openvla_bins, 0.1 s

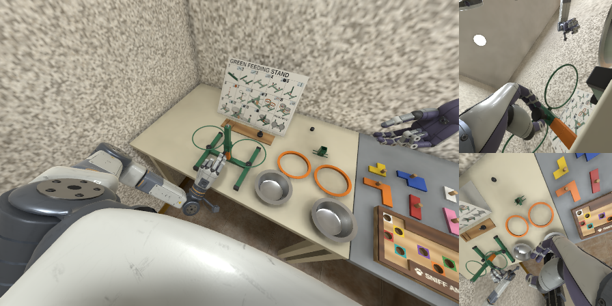R 414 -60 425, -94 15 32, 34 58 74, 32, tips 15 23 124, 24 70 126, 7 70 125, -10 40 66, -21 39 60. L -36 24 658, 39 -77 51, -33 40 86, 25, tips 15 -26 124, 23 -65 125, 6 -66 125, -10 -43 56, -22 -42 51. Base. Head 24 54. Camera 1493, 0 -59 -81

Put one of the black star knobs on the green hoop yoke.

128 128 128 128 128 128 85 128 128 128 128 128 128 128 128 128 128 128 128 128 128 128 128 128 129 132 129 131 26 128 128 128 128 128 128 128 128 128 128 128 128 128 128 128 128 128 128 128 128
